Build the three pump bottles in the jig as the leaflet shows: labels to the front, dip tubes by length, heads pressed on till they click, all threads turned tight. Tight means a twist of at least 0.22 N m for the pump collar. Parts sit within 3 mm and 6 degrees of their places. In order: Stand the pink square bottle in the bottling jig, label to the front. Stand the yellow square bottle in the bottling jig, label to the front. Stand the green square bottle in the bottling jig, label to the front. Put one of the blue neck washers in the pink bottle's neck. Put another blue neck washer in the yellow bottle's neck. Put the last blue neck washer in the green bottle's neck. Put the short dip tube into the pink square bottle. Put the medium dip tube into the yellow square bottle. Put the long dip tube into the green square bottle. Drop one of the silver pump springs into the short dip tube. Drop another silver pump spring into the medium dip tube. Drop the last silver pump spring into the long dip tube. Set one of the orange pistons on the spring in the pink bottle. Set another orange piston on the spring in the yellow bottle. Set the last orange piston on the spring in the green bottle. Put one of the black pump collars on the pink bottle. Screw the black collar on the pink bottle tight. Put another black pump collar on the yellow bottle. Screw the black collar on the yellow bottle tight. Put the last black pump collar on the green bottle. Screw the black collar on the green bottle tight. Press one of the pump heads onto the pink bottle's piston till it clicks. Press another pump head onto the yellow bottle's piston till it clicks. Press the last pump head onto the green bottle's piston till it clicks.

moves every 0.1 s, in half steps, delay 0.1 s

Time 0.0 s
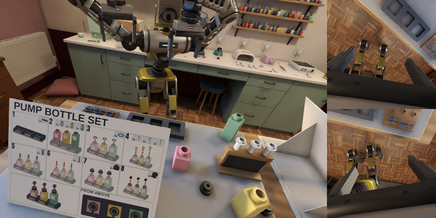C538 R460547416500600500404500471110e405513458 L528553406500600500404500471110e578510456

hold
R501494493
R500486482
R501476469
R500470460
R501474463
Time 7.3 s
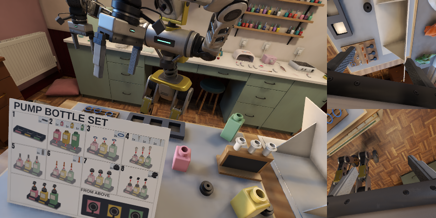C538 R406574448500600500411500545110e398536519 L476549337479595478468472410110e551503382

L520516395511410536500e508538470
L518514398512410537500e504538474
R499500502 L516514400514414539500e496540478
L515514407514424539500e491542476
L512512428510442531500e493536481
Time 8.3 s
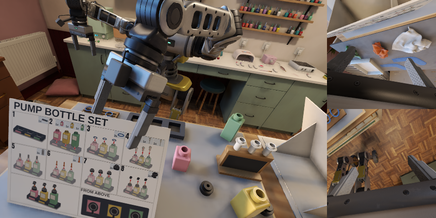C538 R406575449500600500411500545110e398536519 L483555300466587463574500432110e550518373

L502478504
L508458509500500500466
L531460525504496498500
L556480539512492495500
L575520542518488492500
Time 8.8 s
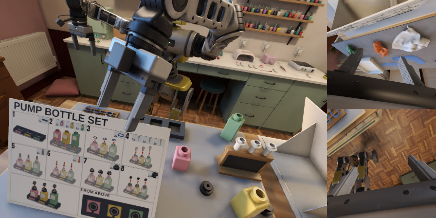C538 R406575449500600500411500545110e398536519 L488549304468588465575501434076e556512375

L581558542523484489500e573502495
L582578540526480488500e568514493
L581580542525480487500e565522493
L582576543523480486500e563528492
L583576541523480486500e558528495
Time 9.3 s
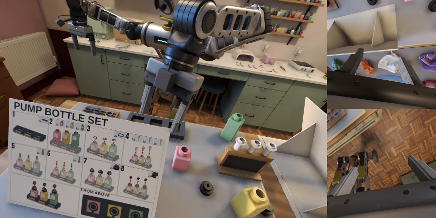C538 R406575449500600500411500545110e398536519 L507563314480596479584505446076e572514374

L583578541522480484500e555534495
L579580540522480484500e548534497
L564580533518484486500e539540495
L550582525513488488500e526544491
L532580518509492492500
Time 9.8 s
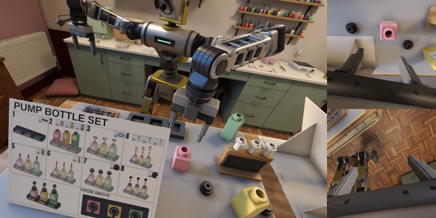C538 R406575449500600500411500545110e398536519 L530587326497600497593502464076e588526372

L518576510504494495500
L509560505
L504542501
L500522500
hold
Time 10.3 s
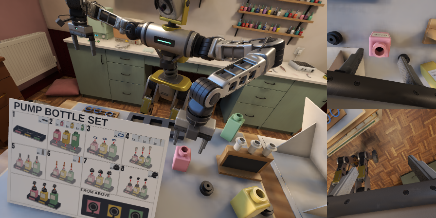C538 R406575449500600500411500545110e398536519 L534603328500600500595500468076e589531371

hold
hold
hold
L499504502502494501500
L495508503502486501500
L493514505500480500500
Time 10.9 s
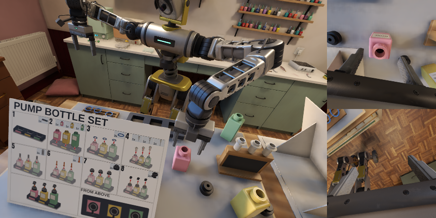C538 R406575449500600500411500545110e398536519 L533604328500600500596500471076e589532371

L495520506500480500500e501518496
L496534505500486500500e502528494
L500546503e495522493
L500544500e494516495
L500534500
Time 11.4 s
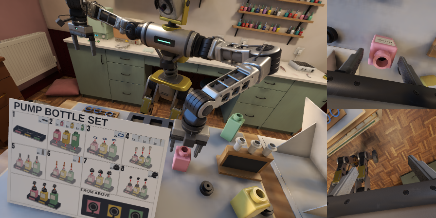C538 R406575449500600500411500545110e398536519 L532614329500600500599500483076e588537369

L500518500
hold
L500500500
L500500500500500500477
hold
hold
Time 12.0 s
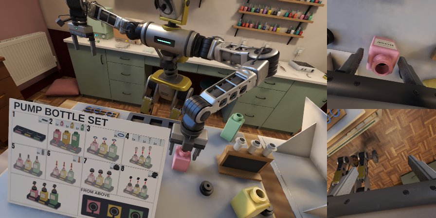C538 R406575449500600500411500545110e398536519 L532616329500600500599500483058e588538369

hold
hold
L500500500500500500497
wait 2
L500478500
L499456507
L498440530
L495438557
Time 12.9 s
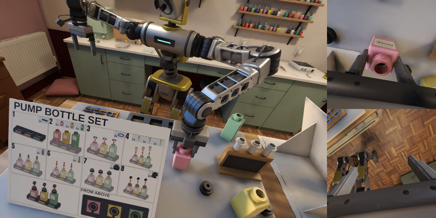C538 R406575449500600500411500545110e398536519 L532612330500600500599500483055e589536370

L494452583500498500500
L492474603
L492486612501498498500e525484517
L492490612e518484513
L492498603502498501500e511490509
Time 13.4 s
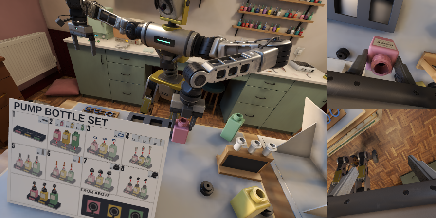C538 R406575449500600500411500545110e398536519 L530600356500600499599500484055e598530375

L494510585502496501500
L496524553
L497530521
L498520506
hold
